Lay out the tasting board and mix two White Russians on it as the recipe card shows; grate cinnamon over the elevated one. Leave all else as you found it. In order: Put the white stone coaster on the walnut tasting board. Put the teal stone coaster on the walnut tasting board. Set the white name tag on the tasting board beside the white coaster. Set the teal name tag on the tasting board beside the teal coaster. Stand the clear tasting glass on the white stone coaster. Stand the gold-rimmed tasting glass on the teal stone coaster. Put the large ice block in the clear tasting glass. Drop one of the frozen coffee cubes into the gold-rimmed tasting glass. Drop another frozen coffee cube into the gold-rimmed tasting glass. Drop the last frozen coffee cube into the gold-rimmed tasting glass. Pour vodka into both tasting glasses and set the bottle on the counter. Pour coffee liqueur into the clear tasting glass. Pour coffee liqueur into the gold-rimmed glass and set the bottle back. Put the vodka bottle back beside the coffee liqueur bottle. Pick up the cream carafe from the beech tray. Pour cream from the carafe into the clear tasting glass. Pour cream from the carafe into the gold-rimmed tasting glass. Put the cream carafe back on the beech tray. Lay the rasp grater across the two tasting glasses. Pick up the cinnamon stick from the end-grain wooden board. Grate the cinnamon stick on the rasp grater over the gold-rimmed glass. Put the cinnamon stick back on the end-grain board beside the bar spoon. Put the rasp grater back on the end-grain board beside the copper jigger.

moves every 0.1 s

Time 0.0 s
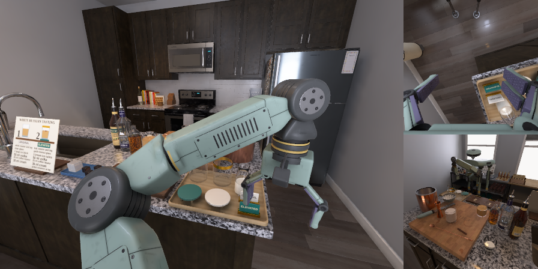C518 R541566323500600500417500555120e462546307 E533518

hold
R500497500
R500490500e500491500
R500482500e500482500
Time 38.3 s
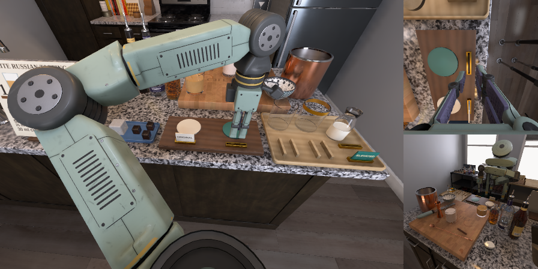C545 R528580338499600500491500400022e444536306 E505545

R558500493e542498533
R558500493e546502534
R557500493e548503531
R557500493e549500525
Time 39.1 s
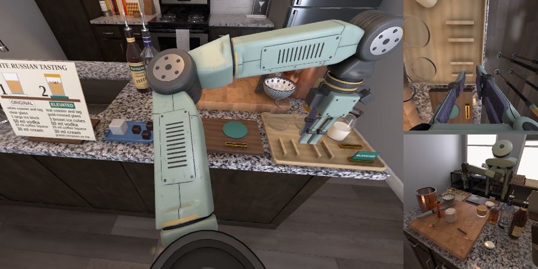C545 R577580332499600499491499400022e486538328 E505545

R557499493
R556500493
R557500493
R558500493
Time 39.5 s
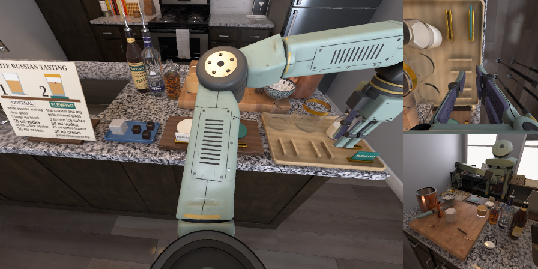C545 R601579329499600499491499400022e510537328 E505545

R557500494
R555501494
R545503496
R528505497
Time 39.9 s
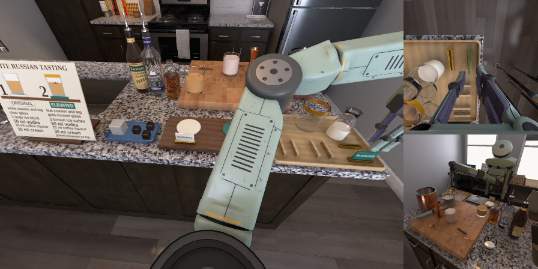C545 R621580326499600499491499400022e532538323 E505545

R514505500
R505503501
R502501501
hold
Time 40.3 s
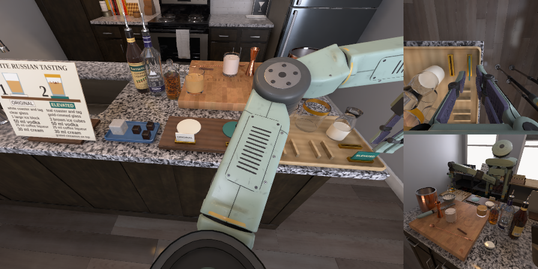C545 R624581326500600500491500400022e536539322 E505545

hold
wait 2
R500504501
R500509501
R500516502
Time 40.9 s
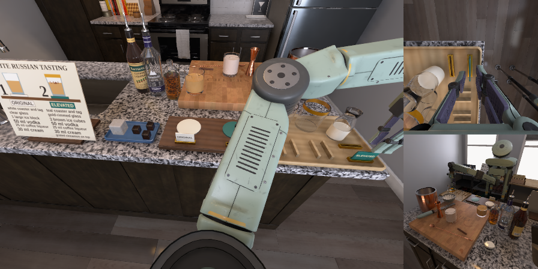C545 R624583327500600500491500400022e535540323 E505545

R500521502
R499521502
R500516501
R500510500
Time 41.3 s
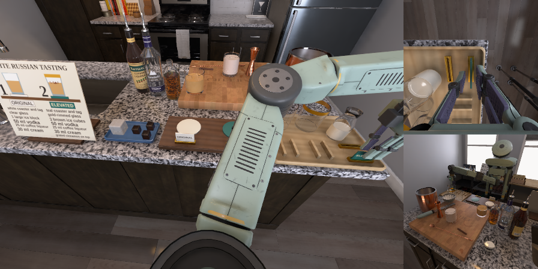C545 R624591327500600500491500400022e534543325 E505545

R500507500
hold
hold
hold
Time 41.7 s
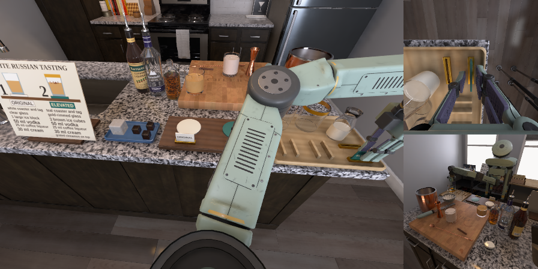C545 R624593327500600500491500400022e534544325 E505545

R500499500500500500478
R500500500
hold
hold
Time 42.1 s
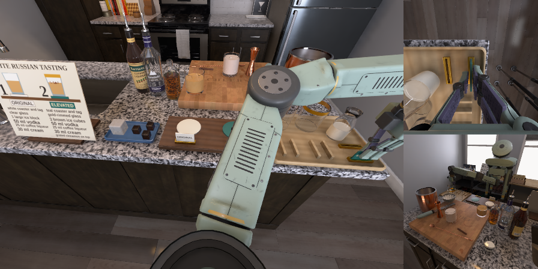C545 R624593327500600500491500400005e534544325 E505545

hold
hold
hold
hold
R500499500
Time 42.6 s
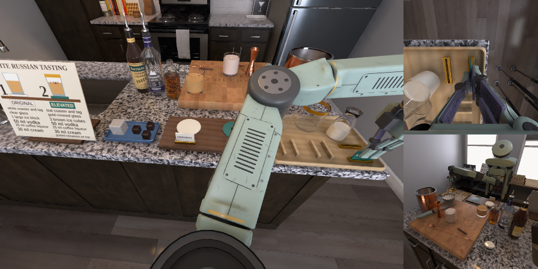C545 R624593327500600500491500400003e534544325 E505545

R500497500
R500492500
R499483500
R496475500
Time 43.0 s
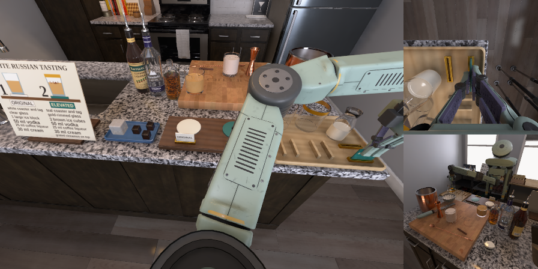C545 R623589327500600500491500400003e534543325 E505545

R488474501
R477477503
R464486505
R453493506
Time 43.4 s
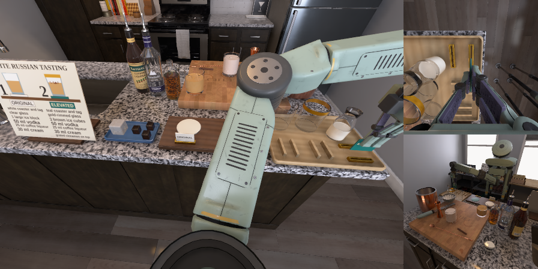C545 R614580328500600500491500400003e526538325 E505545

R447499507
R444500508
R444500508
R443501507
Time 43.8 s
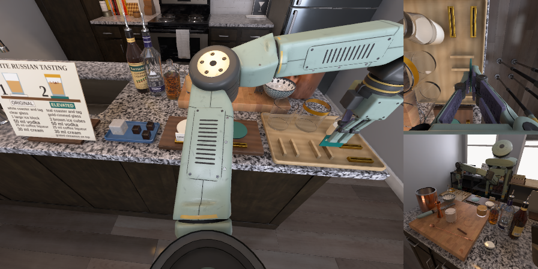C545 R592580331501600500491500400003e503536329 E505545

R443501507
R443501507
R443500508
R442500508
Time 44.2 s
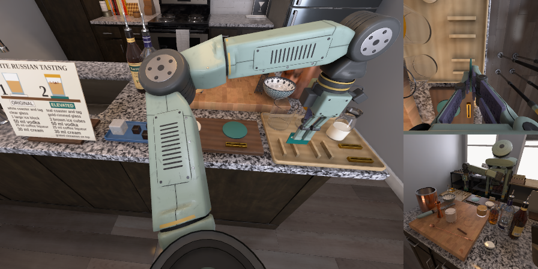C545 R571580334501600500491500400003e480538327 E505545

R444500507
R443501507
R443501508
R444501508
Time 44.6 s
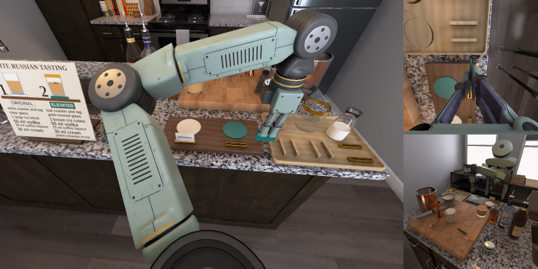C545 R545580337501600500491500400003e459542320 E505545

R452503506
R461506505
R476509503
R489510502e490501492
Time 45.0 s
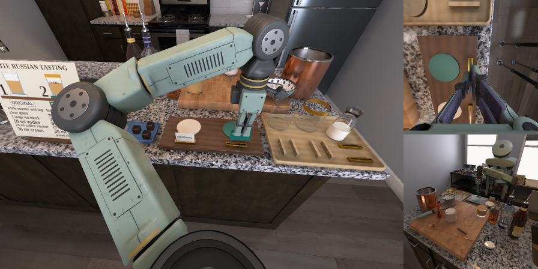C545 R529581339501600500491500400003e446547314 E505545

R497509501e495493492
R499506501e497491493
R500503500
hold
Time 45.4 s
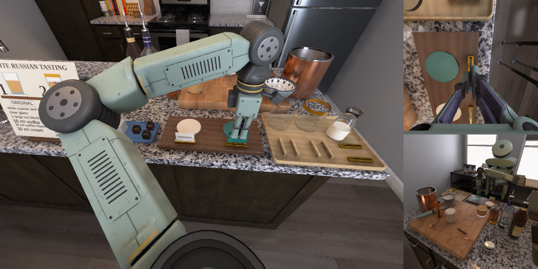C545 R527585340500600500491500400003e445545311 E505545

R500501500
hold
R500500500
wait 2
R500501500
R500502500
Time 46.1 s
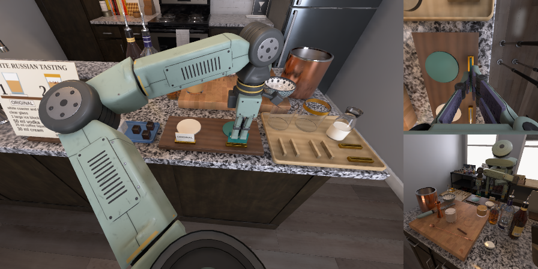C545 R528585340500600500491500400003e444545311 E505545

R500504500
R500505500501499500500
R500507500
R499508500500500500500
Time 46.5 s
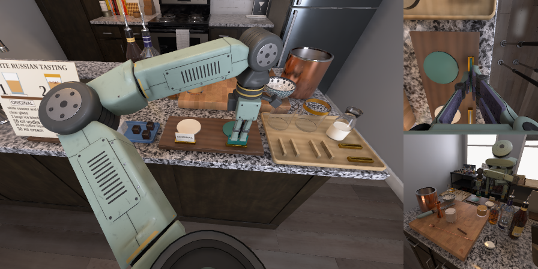C545 R528587340500600501492501400003e444545311 E505545

R500507500
R500504500
hold
R500500500
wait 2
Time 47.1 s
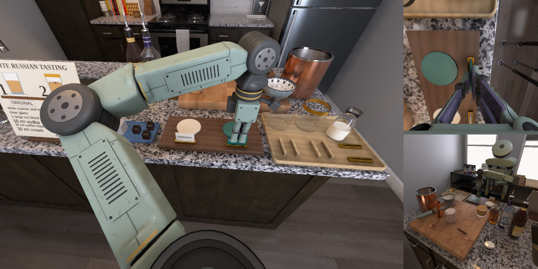C545 R527589340500600500491500400003e444546311 E505545

R500500500500500500540
R500500500500500500540
R500500500500500500540
R500500500500500500540
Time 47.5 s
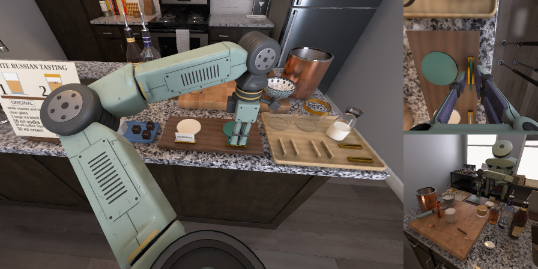C545 R527589340500600500491500400024e444547311 E505545

R500500500500500500540
R500500500500500500540
R500500500500500500540
R500500500500500500540
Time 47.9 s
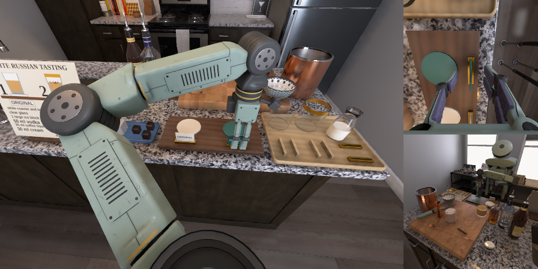C545 R527589340500600500491500400059e444547311 E505545

R500500500500500500540
R500500500500500500540
hold
hold
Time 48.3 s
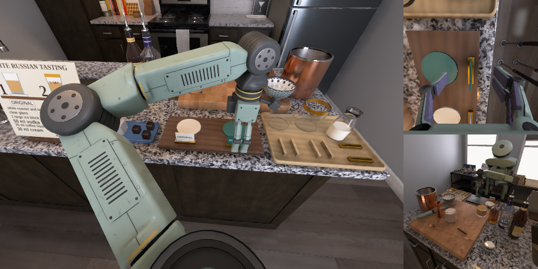C545 R527589340500600500491500400095e444547311 E505545

hold
hold
hold
hold
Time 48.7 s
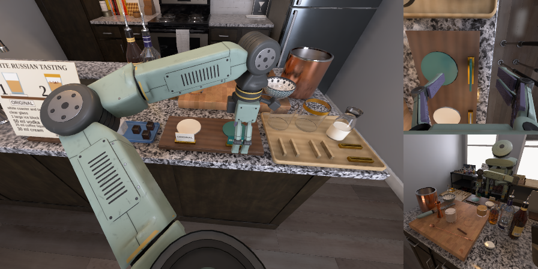C545 R527589340500600500491500400104e444547311 E505545

hold
hold
R500497500
R500493500
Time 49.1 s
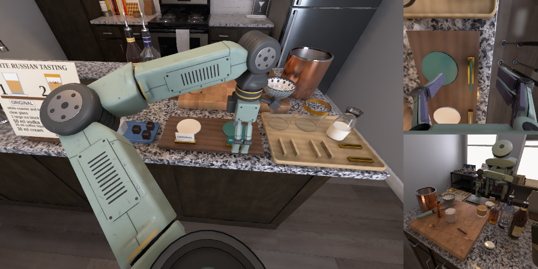C545 R527588340500600500491500400104e444546311 E505545

R501486501
R503477502
R510471507
R522469514
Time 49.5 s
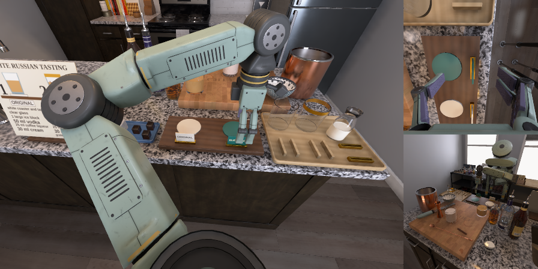C545 R529580341500600500491500400104e447542312 E505545

R532473522
R539481526
R542489529
R543495529
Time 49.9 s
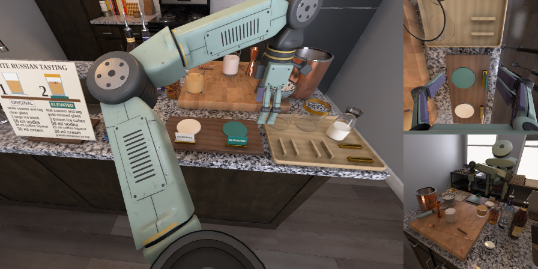C545 R546571353500600499491499400104e464536320 E505545

R544498530
R545500530
R544502530
R543503529
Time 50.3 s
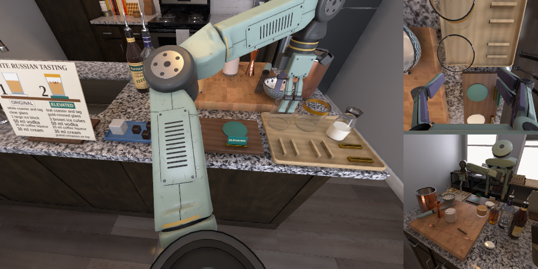C545 R565571365500600499491499400104e485536327 E505545

R535504524
R522506516
R510506509
hold
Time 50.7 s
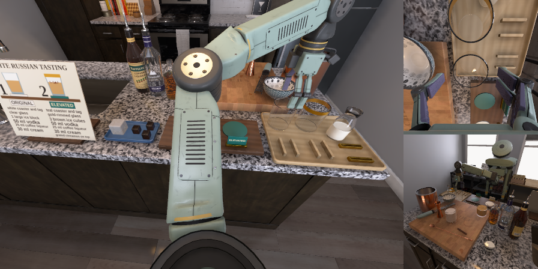C545 R573572371500600499491499400104e498538329 E505545

R501502501
hold
hold
hold
R500505500
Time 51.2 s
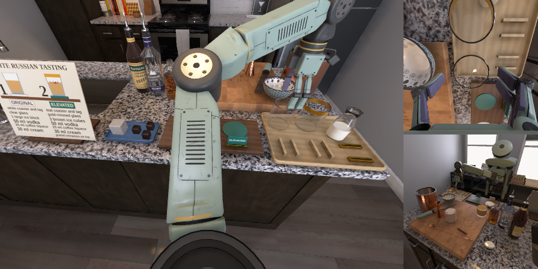C545 R573573371500600500491500400104e498538330 E505545

R501512500
R500520500
R500524500
R500520500
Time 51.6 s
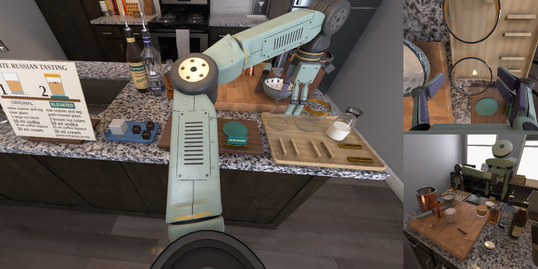C545 R573579371500600500491500400104e496541331 E505545

R500512500
R500505500
hold
hold
R500500500500500500469
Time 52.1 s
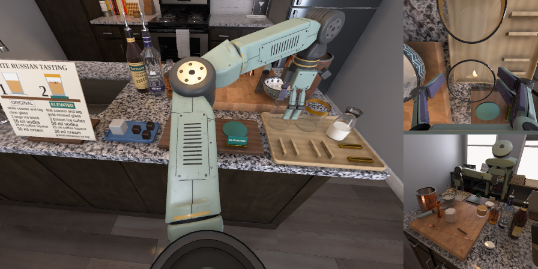C545 R574583371500600500491500400104e495542331 E505545

hold
hold
hold
hold
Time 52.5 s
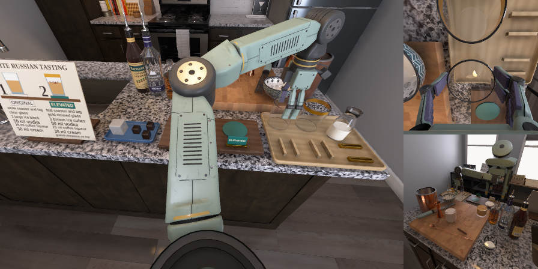C545 R573583371500600500491500400086e495542331 E505545

hold
hold
hold
R500499500
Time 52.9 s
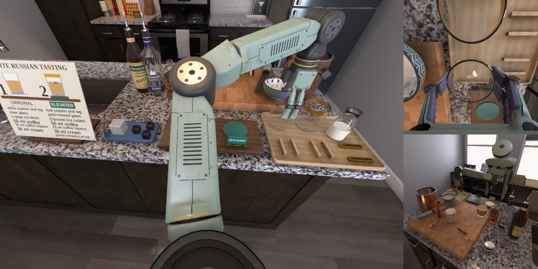C545 R574583371500600500491500400082e495542331 E505545

R500495500
R499490500
R495481500
R488475499
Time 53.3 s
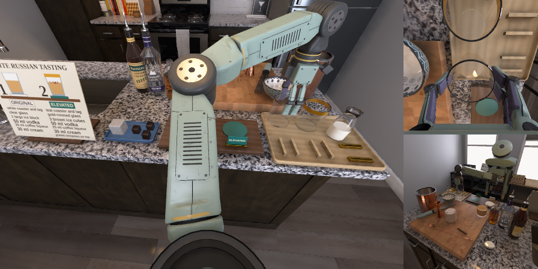C545 R572578371500600500491500400082e495541331 E505545

R474478497
R462488496
R451495496
R447498495
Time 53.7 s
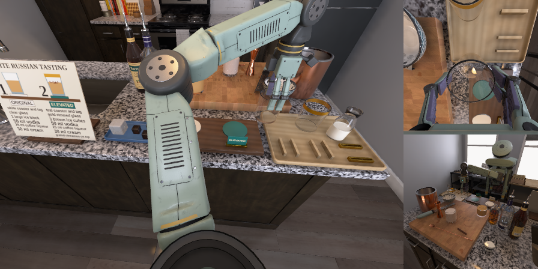C545 R556573369500600501491501400082e482538327 E505545

R446499495
R445499495
R445500495
R446500495
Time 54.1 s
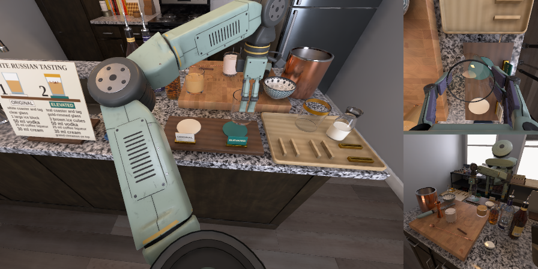C545 R533573367500600501491501400082e462539321 E505545

R446500495
R445499494
R445499494
R445500495
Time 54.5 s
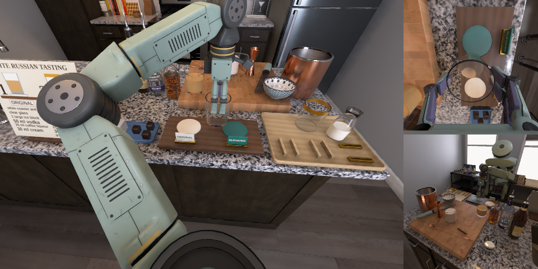C545 R510574365500600500491501400082e446542311 E505545

R445500495
R447500495
R456503496e478497472
R469507497e485492476
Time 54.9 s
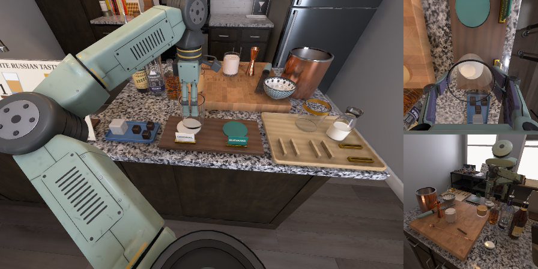C545 R490575363500600500491500400082e434544300 E505545

R483509498e491497486
R494510499e495503495
R500508500
R501505501
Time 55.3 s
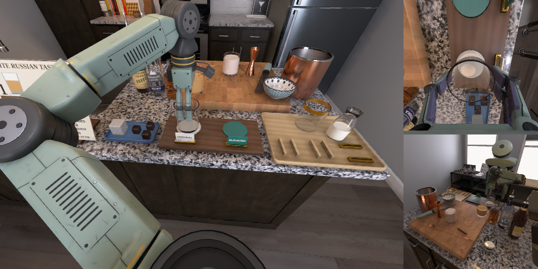C545 R487579363500600500491500400082e432544296 E505545

hold
R500500500
hold
hold
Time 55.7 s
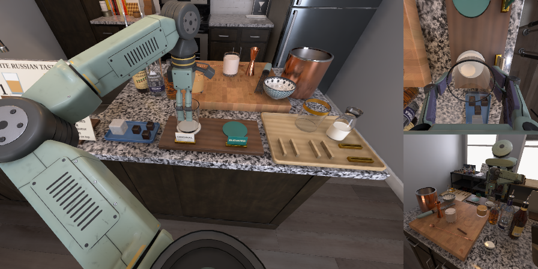C545 R487579363500600500491500400082e432544296 E505545

hold
R500501500500500500522
hold
hold
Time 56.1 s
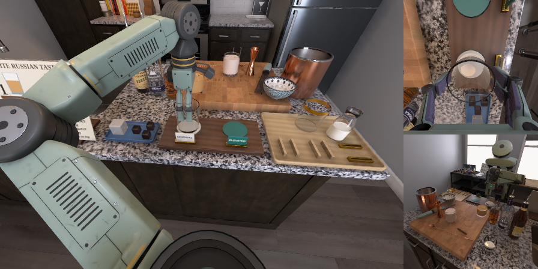C545 R487579363500600500491500400090e431544296 E505545

hold
hold
hold
hold
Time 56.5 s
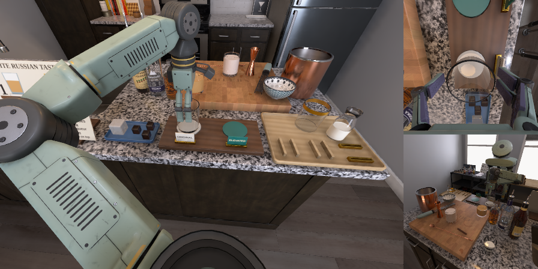C545 R487579363500600500491500400104e431544296 E505545

hold
R500499500
R500495500
R500489500
R501481500
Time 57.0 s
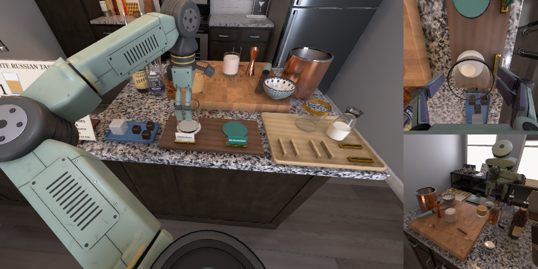C545 R487578363500600500491500400104e432543296 E505545

R503475500
R516477500
R531484502
R544492503
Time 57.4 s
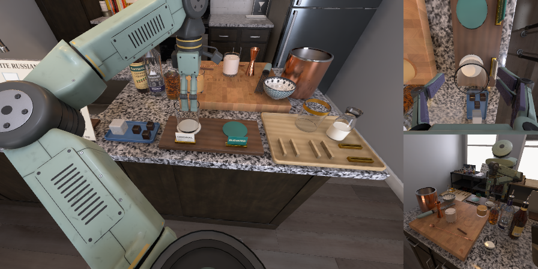C545 R493568363500600500491500400104e437538300 E505545

R552497503
R556499503
R557500503
R556500503
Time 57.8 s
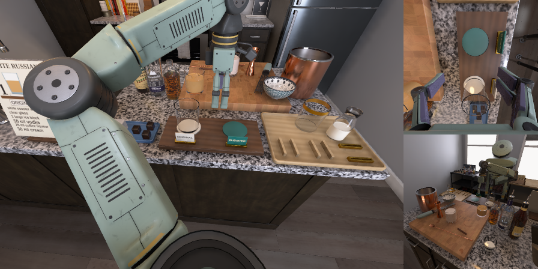C545 R513567364500600500491500400104e450534310 E505545

R556500502
R557500502
R557500503
R558500504
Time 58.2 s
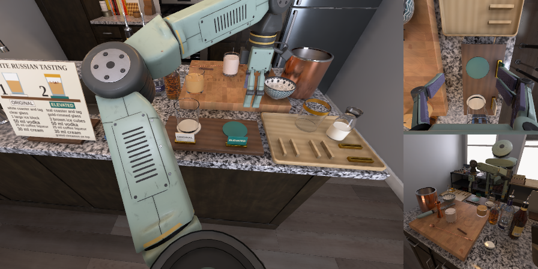C545 R540567365500600500491500400104e467532319 E505545

R557500503
R556500503
R557500503
R557500503
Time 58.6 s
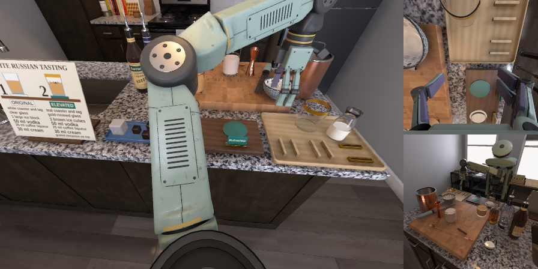C545 R564567367499600500491499400104e488531325 E505545

R555500503
R555500503
R556500503
R550504503
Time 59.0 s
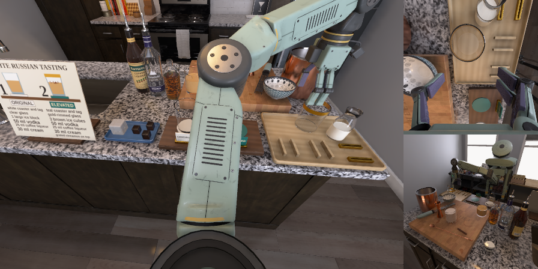C545 R587567368499600500491499400104e513533326 E505545

R541509503
R526513503501500499500
R513514502
R503510502
